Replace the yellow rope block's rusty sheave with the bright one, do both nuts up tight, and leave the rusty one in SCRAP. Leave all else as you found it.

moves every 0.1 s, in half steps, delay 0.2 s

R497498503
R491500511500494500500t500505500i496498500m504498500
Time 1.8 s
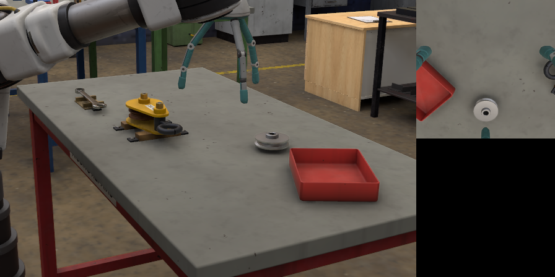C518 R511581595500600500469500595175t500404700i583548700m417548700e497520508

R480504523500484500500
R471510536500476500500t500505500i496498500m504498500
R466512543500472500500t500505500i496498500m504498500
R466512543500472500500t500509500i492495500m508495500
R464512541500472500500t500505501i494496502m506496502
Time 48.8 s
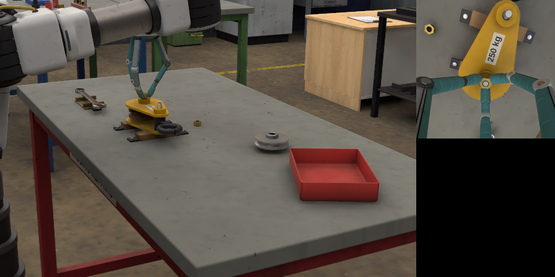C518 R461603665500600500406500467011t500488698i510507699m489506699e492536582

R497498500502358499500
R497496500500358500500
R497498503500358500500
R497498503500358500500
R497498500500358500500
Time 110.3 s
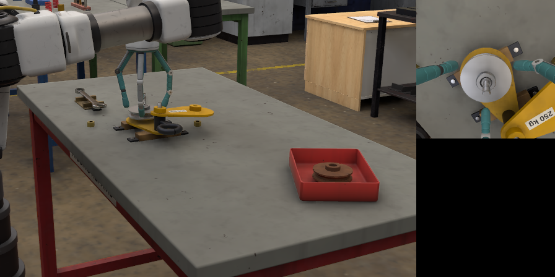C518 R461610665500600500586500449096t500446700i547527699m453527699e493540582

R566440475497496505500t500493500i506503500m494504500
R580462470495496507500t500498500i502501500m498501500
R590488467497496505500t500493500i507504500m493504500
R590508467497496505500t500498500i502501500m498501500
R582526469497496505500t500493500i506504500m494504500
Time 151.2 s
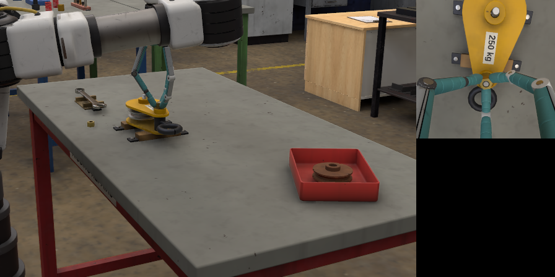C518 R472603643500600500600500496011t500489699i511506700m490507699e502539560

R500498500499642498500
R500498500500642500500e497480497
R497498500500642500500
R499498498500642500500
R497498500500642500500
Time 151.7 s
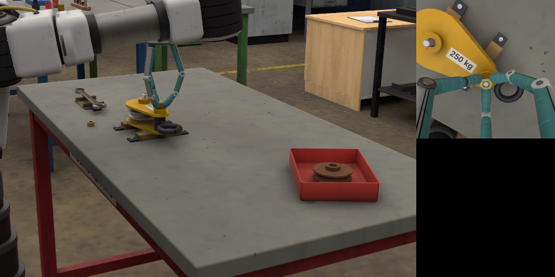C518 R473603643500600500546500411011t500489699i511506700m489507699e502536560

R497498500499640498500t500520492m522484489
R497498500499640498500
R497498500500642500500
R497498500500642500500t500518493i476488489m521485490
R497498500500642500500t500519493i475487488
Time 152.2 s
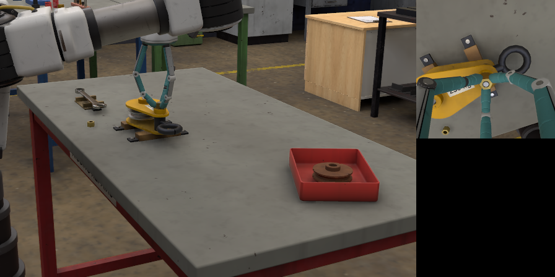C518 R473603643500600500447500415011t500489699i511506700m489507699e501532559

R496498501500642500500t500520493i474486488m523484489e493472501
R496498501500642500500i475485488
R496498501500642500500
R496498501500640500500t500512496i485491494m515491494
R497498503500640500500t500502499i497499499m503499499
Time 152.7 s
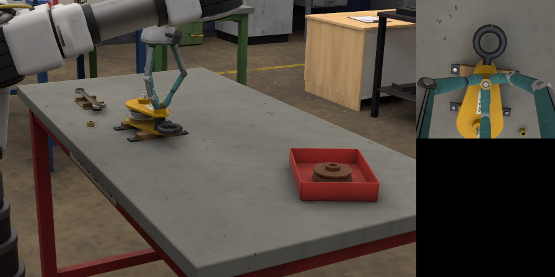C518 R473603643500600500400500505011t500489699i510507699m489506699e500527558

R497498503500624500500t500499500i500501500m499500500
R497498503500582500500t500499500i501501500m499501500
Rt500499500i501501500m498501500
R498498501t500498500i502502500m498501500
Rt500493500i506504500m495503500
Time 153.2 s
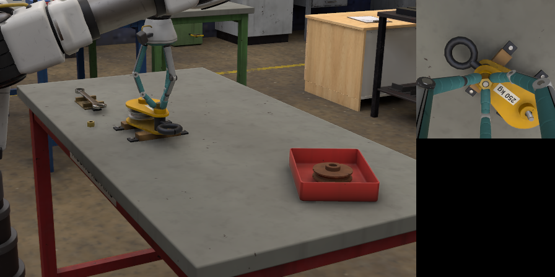C518 R473603643500600500444500583015t500486700i512507700m487507700e498522558

Ri505503500m496502500
hold
R497498500500498500500t500500499
R497498500500464500500
R496498501500420500500i500499500
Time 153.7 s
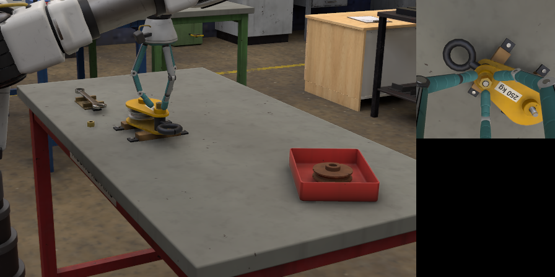C518 R473603643500600500448500586028t500479700i518511700m483510700e498521558

R497500503499384498500
R497500503499368498500
R498498501499364498500
R498498501500364500500
R498498501500364500500
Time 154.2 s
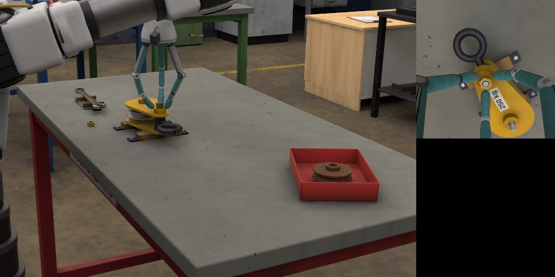C518 R473603643500600500410500544028t500480699i518510700m482510700e499525559

R496498501500364500500
R497498500500362500500
R497498500500362500500
R498500501500362500500e503514500
R498498501500364500500
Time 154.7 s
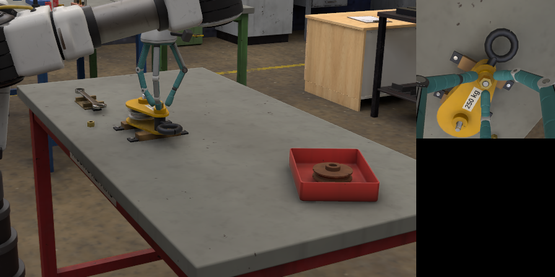C518 R473603643500600500415500448028t500480699i518510700m482510700e501531559

R497498503500364500500
R496498501500362500500
R498500501500362500500
R498498501500362500500
R497498503500364500500
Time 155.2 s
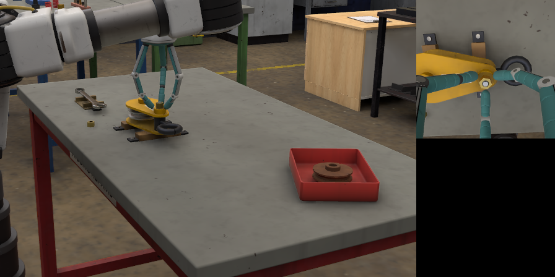C518 R473603643500600500500500400028t500480699i518510700m482510700e501534559

R496498501500364500500
R497498500500362500500
R497498500500362500500
R498500501500362500500
R497498503500364500500
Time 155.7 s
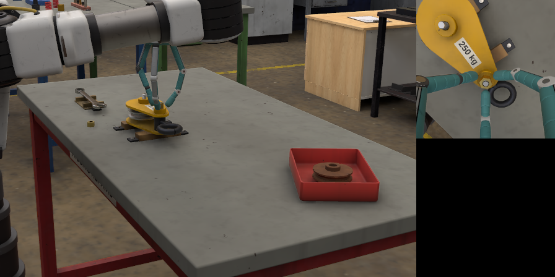C518 R473603643500600500585500447028t500480699i518510700m482510700e502538560

R497498503500364500500
R498498501500364500500i498499500m502499500
R498498501500362500500t500504501i495497500m505498500
R497498500500364500500i495497500e502506496
R497498500500386500500t500504501i495497500m505497500
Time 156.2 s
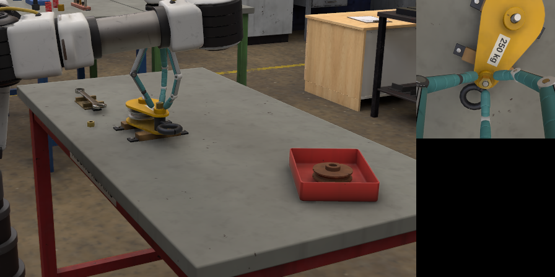C518 R473603643500600500590500544027t500480699i517510700m483510700e502541560

R497498500500418500500t500506500i495497500m504497500
R498498501500486500500t500506500i494497500m504497500
R497500503500554500500t500507499i499499499m501500499
R497500503499606498500t500509496i488493494m512494495
R497500503499628498500t500519492i475486488m524486489
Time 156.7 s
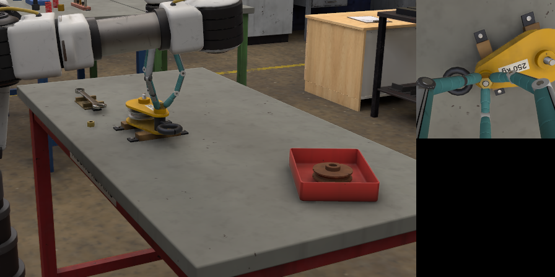C518 R473603643500600500539500592014t500487700i512507701m488506700e502542560

R497498503500634500500t500527487i463480480m534479481
R498498501500636500500t500527488m533480482
R498498501500636500500t500521491i471485486m527484487
R498498501500636500500t500518493i474486488m524485489
R498498501502636499500t500521492i471484486m527483487
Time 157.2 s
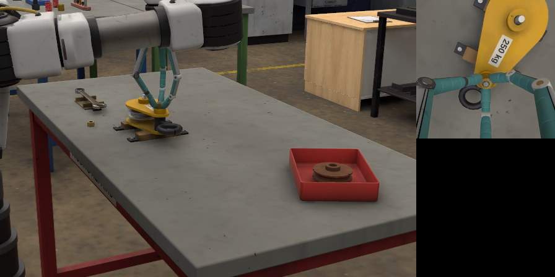C518 R472604643500600500595500530011t500489699i511506699m490506699e502540560

R498498501502636499500t500518493i474486489m524485489e499484496
R498498501500636500500
R498498501500636500500t500521491i471485486m527484486
R498498501500636500500t500519493i474487488m524485488
R497498500500636500500
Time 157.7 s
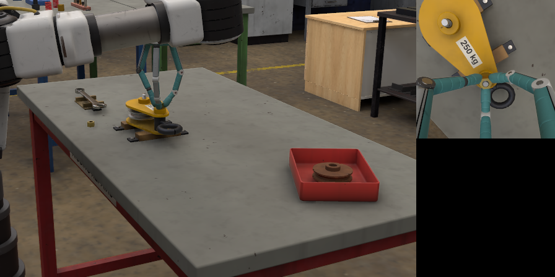C518 R473604643500600500576500435011t500488699i511506699m490506699e502537560

R497498500500636500500
R497498500500636500500e497482497
R498498501500636500500
R498498501500636500500
R497498500500636500500
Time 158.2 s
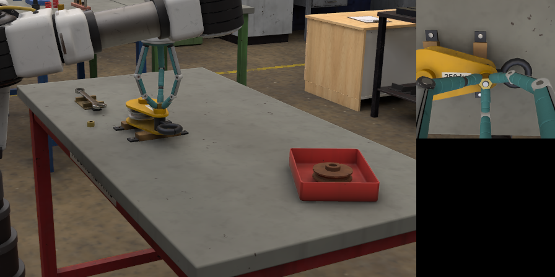C518 R473604643500600500486500401011t500488699i510506699m489506699e502534559

R497498500500636500500
R497498500500636500500
R498498501500636500500t500516494i478490491m521487491e494476500
R498498501500636500500t500507498i491496497m509495497
R497498500500634500500t500499500i500500501m499500500
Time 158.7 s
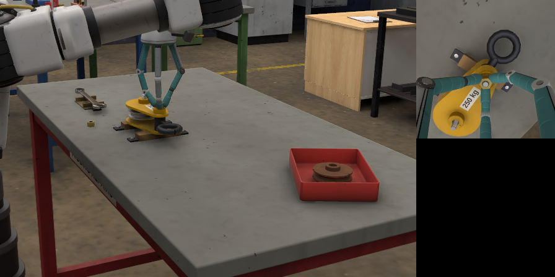C518 R473604643500600500409500459011t500488699i510506699m489506699e501530559

R497500500500600500500t500499500i500501500
R497500500500556500500t500498500i499503500m497498500
R497500503500522500500t500499500i501504500m497498500
Rt500496500i503505500m495499500
Rt500491500i508507500m491501500
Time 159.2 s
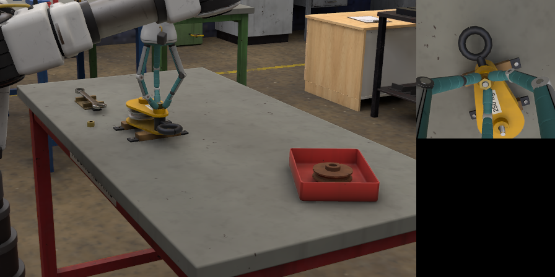C518 R473603643500600500407500536016t500486699i513504700m489510700e500526558

Rt500493500i507505500m493503500
Ri504502500m496502500
R498494501500498500500
R497482503500496500500
R491468505500484500500
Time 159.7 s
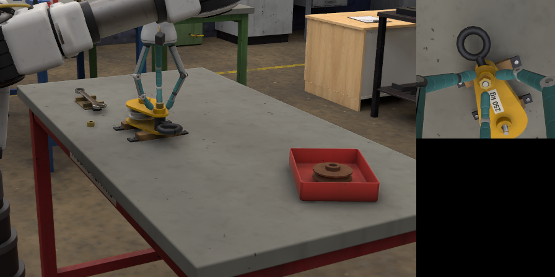C518 R473604643500600500409500541034t500477699i521512700m479511700e500526559

R474462512499458498500
R456466522499432498500
R440480531500412500500
R431494536500404500500
R428504539500400500500
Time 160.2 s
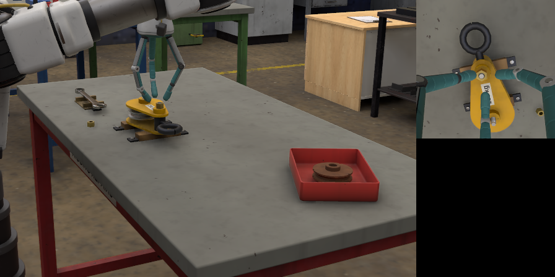C518 R470598645500600500402500522034t500477699i521512700m479511700e498524561

R428510539500400500500
R428516539500400500500
R429520538500402500500
R429522538500402500500
R429524538500400500500
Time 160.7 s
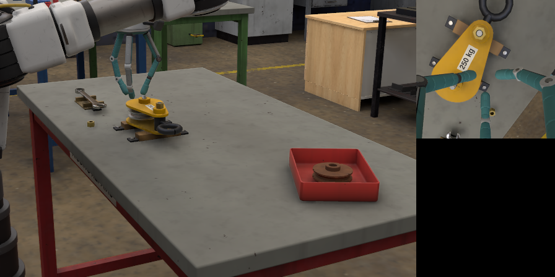C518 R455599652500600500413500451034t500477699i521512700m479511700e495527573

R429526538500400500500
R431528536500400500500t500499500
R432530535500400500500
R434534534501402502500
R440536531501406502500
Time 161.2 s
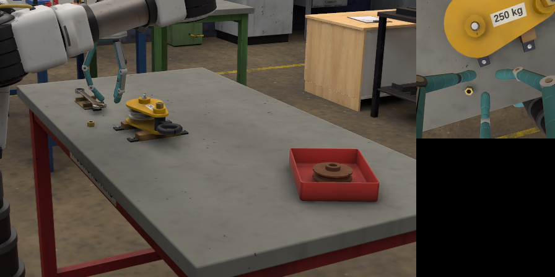C518 R440604660500600500468500405034t500477699i521512700m479511700e489533587

R448536529501414502500
R460534521500430500500
R472528514500448500500
R484518506500470500500
hold
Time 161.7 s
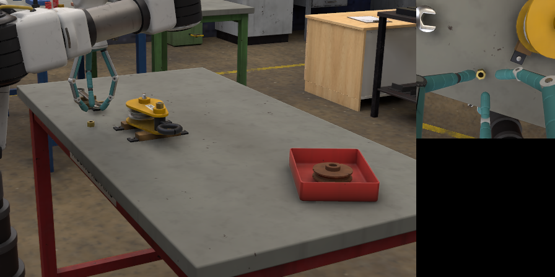C518 R428612667500600500534500406034t500476699i521512700m479511700e483539597

hold
hold
R499516498502498499500t500501500i498499500m502500500
R500532497t500503500i495498499m505498499
R502540496t500511497i485492495m515492495
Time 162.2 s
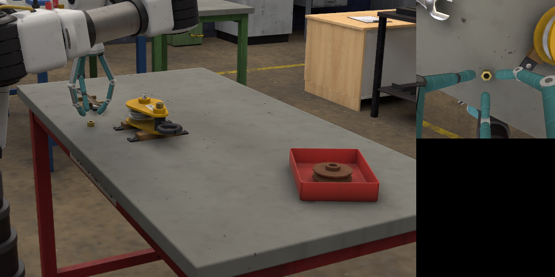C518 R427615667500600499546500411034t500476699i521512700m479511700e482540598

R500534497t500503499i496498499m503498499
R499526498t500499500i504502501m496502501
R499520498t500495502
R499512498
hold
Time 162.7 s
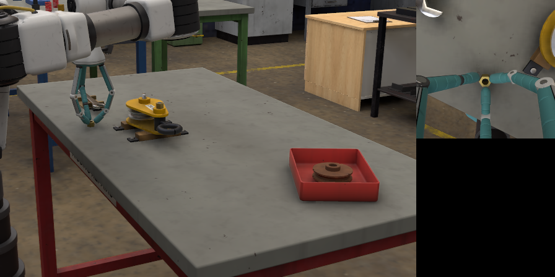C518 R427622667500600500547500412021t500481698i514508698m486508698e482544598

hold
Rt500504500i497498500m503498500
R497498500
Rt500505500i496498500
Rt500504500i497498500m503498500
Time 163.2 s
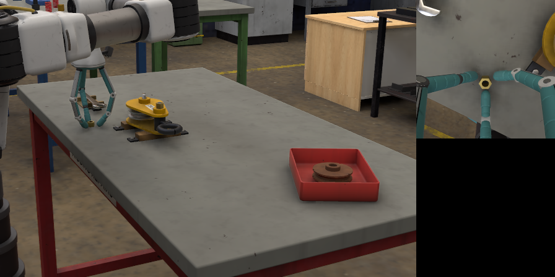C518 R427623667500600500547500412025t500481699i517510699m483510699e482544598

Rt500504500i497498500m503498500
Rt500504500i497498500m503498500
Rt500504500i497498500m503498500
Rt500501500i500500501m500501500
R500500500t500504498i495497498m505497498
Rt500508497i489494496m510494496
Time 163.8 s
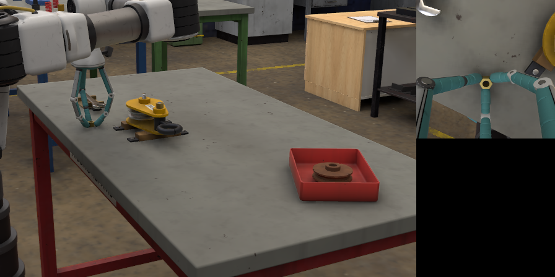C518 R427623667500600500547500412015t500487700i512507699m487507699e482544598

R500492500500498500500t500510496i486492494m514492495
R499476498500492500500m513492495
R502458499500472500500
R507444499500442500500
R513438499500416500500
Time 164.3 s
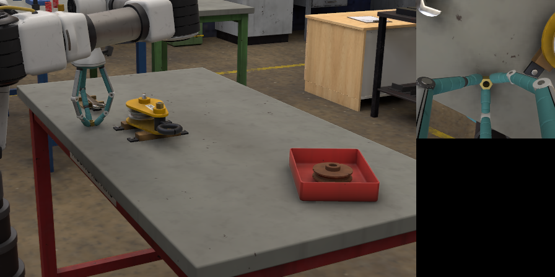C518 R427622667500600500548500413012t500489699i511507699m489507699e482544598

R523438499498402501500
R530442498498396501500
R540446497500396500500
R543448497500394500500
R548454498500396500500
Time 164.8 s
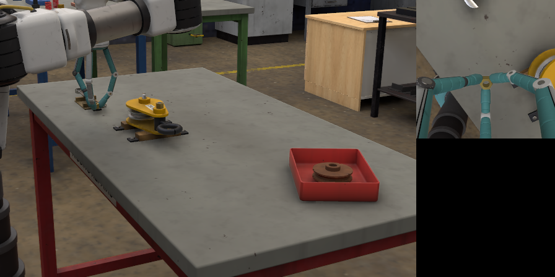C518 R431610667500600500588500453012t500488698i511507699m489507699e484539596

R551458498500396500500
R556462497500396500500
R557466495500394500500
R557470495499394498500
R561474497499396498500
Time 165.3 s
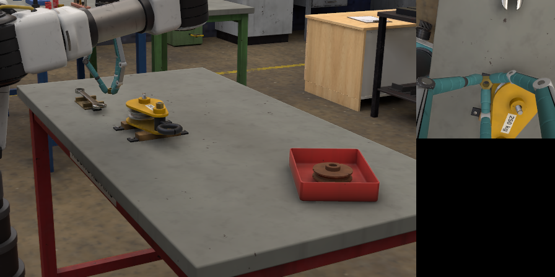C518 R442600666500600500596500528012t500488698i511507699m489507699e487537591

R561480497500396500500
R561488497500398500500
R556500497500404500500
R543510497499422498500
R526520499499446498500
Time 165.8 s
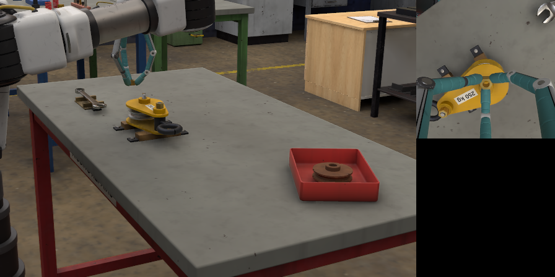C518 R455595666500600500549500587012t500488698i511507699m489507699e491537585

R510520499500470500500
hold
R497504500502496499500
hold
hold
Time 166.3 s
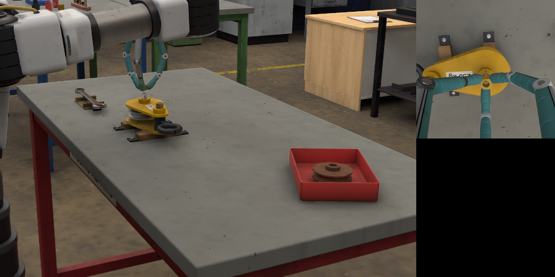C518 R461598665500600500513500599012t500488698i511507699m489507699e492539583

hold
R498502501
R498506501
R498508501
R498508501
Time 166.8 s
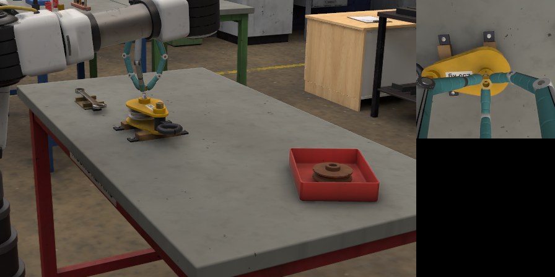C518 R461599665500600500512500599012t500488698i511507699m489507699e492539583

R498508501
R498510501
R497510500
R497510500
hold
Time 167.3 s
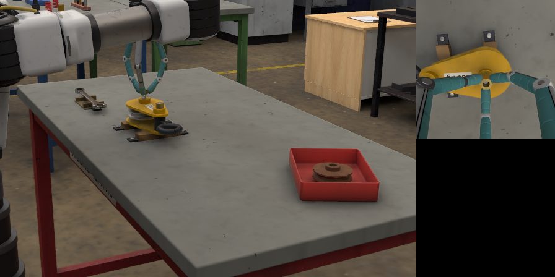C518 R461601665501600500513500599012t500488698i511506699m489506699e493541583

hold
hold
R497500503500544500500t500514495i481489491m520489491
R497500503500590500500t500516494i478487489m523488489
R497500503500624500500i477488489
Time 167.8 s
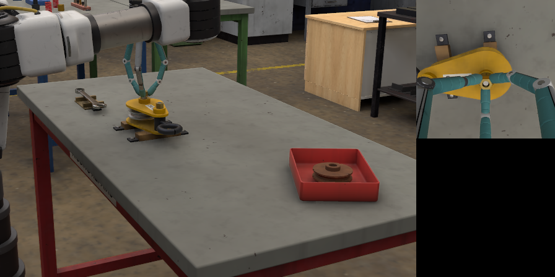C518 R461602665500600500513500599012t500488699i511506699m489506699e493541583

R497500503500634500500t500517494i477488490
R497500503500636500500m522487490
R498500501500636500500
R498500501500636500500
R498500501500636500500
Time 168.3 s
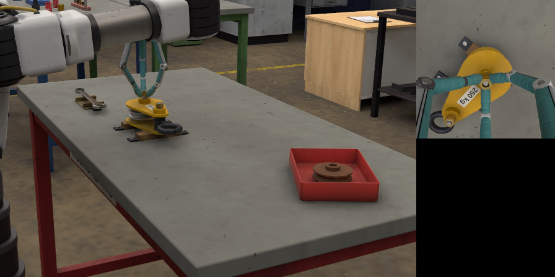C518 R461602665500600500586500551011t500489698i510506698m489506698e493540583

R498500501500636500500
R498500501500636500500
R498500501500638500500
R498500501500638500500
R498500501499638498500
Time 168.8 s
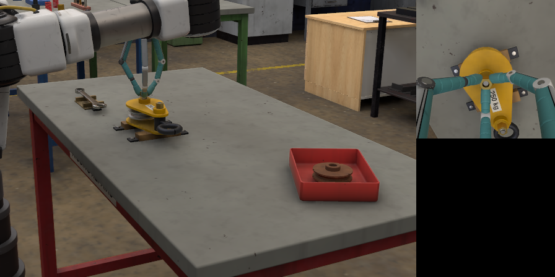C518 R461602666500600500589500455011t500489698i511506698m489506698e492539583

R498500501499636498500
R498500501499636498500
R500500500500636500500
R500500500502636499500
R499500498502636499500
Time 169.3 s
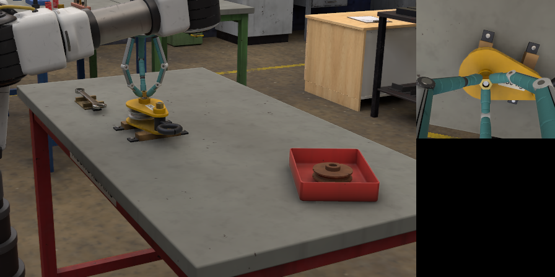C518 R461603666500600500509500400011t500489698i511506698m489506698e492537583

R497500500499638498500
R497500500500638500500
R497500500500638500500
R497500500500636500500
R497500500500636500500
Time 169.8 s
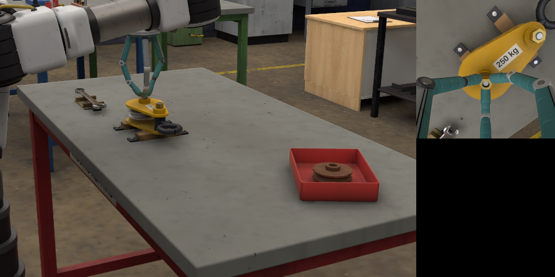C518 R462603665500600500420500440011t500489698i511506698m489506698e492534582

R497500500500636500500
R497500500500636500500
R497500500500636500500t500512496i483491493m517490493
R496500501500636500500t500504499i494497498m506496498
R496500501500630500500t500499500i501500500m499500500
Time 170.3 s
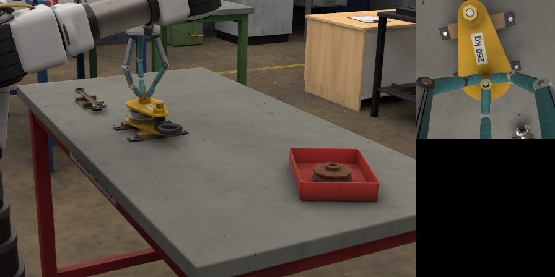C518 R461603665500600500407500535011t500489698i510506698m489506698e492531582

R496500501500592500500t500499500i501501500m499501500
R497500500500550500500t500498500i501501500m499501500
Rt500498500i501501500m498501500
Rt500496500i503502500m497501500
hold
